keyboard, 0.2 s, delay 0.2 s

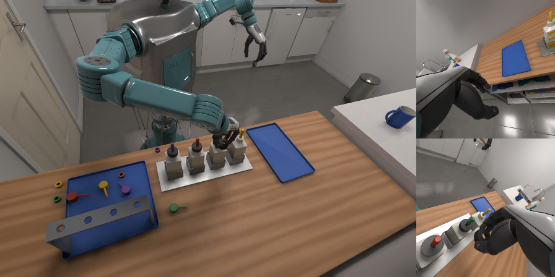R 99 502 433, 0 100 1, 79 0 61, 30, tips 15 24 125, 24 68 125, 6 70 125. L 258 431 932, 0 100 0, -82 0 58, 46, tips 15 -16 124, 23 -77 125, 6 -77 126. Base. Camera 710, 7 75 66, 100 -10 0

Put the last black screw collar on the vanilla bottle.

R> d25 r5 w25 q6 x15 L> x1
